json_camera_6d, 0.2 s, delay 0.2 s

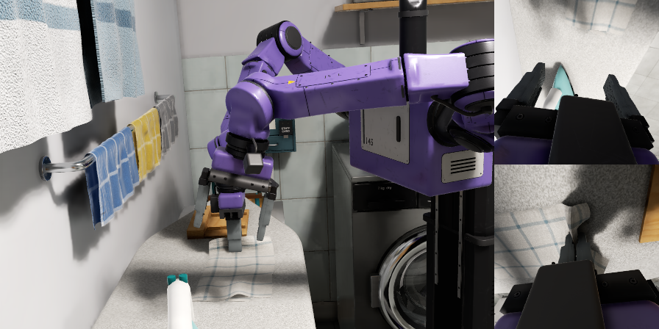R -25 176 1243, 6 98 17, 6 -17 98, 6. L -28 100 943, -20 95 24, 98 21 0, 94. Base. Camera 612, -7 -97 -23
{"right": {"position": [-0.025, 0.176, 1.243], "rotation": [-0.996, 0.052, 0.070, 0.059, -0.174, 0.983], "gripper": 0.006}, "left": {"position": [-0.028, 0.100, 0.943], "rotation": [0.052, -0.233, 0.971, 0.979, 0.206, -0.003], "gripper": 0.094}, "base": [0.000, 0.000, 0.000]}

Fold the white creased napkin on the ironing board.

{"right": {"position": [-0.029, 0.141, 1.227], "rotation": [-0.996, 0.052, 0.069, 0.058, -0.188, 0.980], "gripper": 0.006}, "left": {"position": [-0.028, 0.100, 0.943], "rotation": [0.052, -0.233, 0.971, 0.979, 0.206, -0.003], "gripper": 0.094}, "base": [0.000, 0.000, 0.000]}
